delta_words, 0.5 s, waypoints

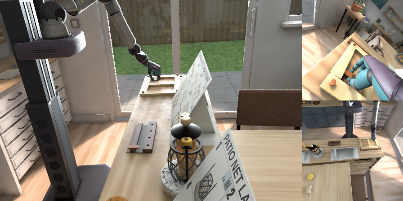R -12 536 1484, 0 100 0, 100 0 -3, 7, tips 15 32 124, 16 62 125, 7 45 66, -10 42 59, -22 41 53. Base. Camera 552, -3 42 91, 100 7 0

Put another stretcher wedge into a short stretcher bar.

R right 1 away 14 cw 1 close 7t501504499i501495499m500500500r500500500l500500500 B500500500
